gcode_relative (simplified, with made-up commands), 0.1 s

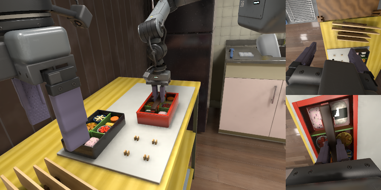R 365 -112 931, 0 0 -100, 99 -13 0, 21. L 420 420 1151, 0 0 -100, 90 -43 0, 94. Base. Camera 244 593 1279, 24 -88 -41, -97 -23 -8

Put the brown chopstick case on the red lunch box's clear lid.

T1 G91 G1 X0.0 Y0.0 Z0.0 A-0.2 B0.0 C0.0 S35.9
